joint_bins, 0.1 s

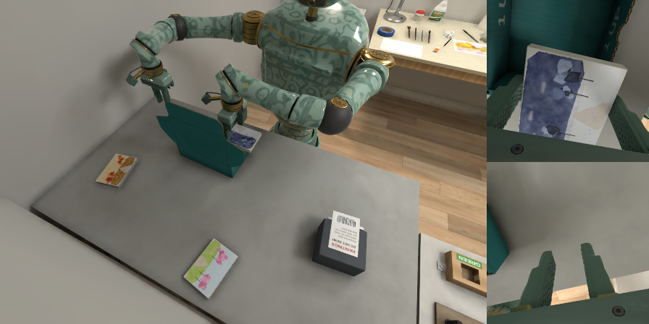R joints 101 57 -76 95 136 -129 73, 533 -343 138, -1 -1 -100, 19 -98 1, 30. L joints 106 6 -87 88 132 -116 42, 482 -33 120, 0 1 -100, -98 -20 0, 89. Torso joints 229. Base. Camera 900 348 707, -47 -38 -80, -63 78 0

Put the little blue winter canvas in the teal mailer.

128 128 128 128 128 128 128 69 127 111 129 99 125 126 117 192 128 128 128 128
